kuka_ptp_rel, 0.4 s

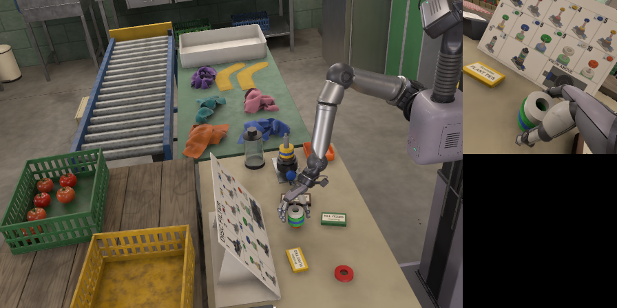R joints 120 1 23 102 7 21 4, 529 48 37, 0 42 -91, 100 1 0, 72, tips 13 -3 105, 20 82 106, 5 82 106, -8 34 55. Torso joints 772. Base. Camera 750 1170 1093, -2 -83 -56, -99 10 -10

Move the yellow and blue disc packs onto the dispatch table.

PTP_REL {A1 11.07, A2 3.44, A3 -1.06, A4 6.00, A5 1.07, A6 -5.52, A7 -0.35}
GRIP(71.9)
